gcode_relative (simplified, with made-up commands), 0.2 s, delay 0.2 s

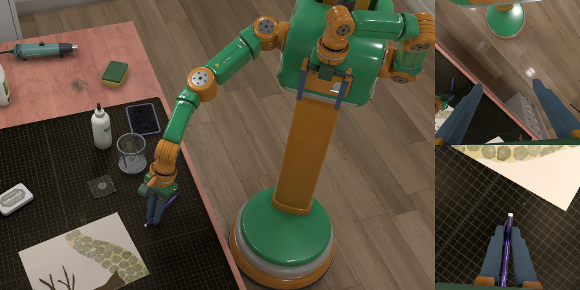R 485 -353 17, 25 -9 -96, -35 -94 0, 13. L 279 -6 393, 0 0 -100, 0 100 0, 80. Camera 1323 -13 1371, -64 -14 -76, -28 96 6

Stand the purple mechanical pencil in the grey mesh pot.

T1 G91 G1 X-3.2 Y-1.9 Z21.9 A-1.7 B-3.3 C-3.7 S0.0
T2 G91 G1 X0.6 Y-0.1 Z-0.1
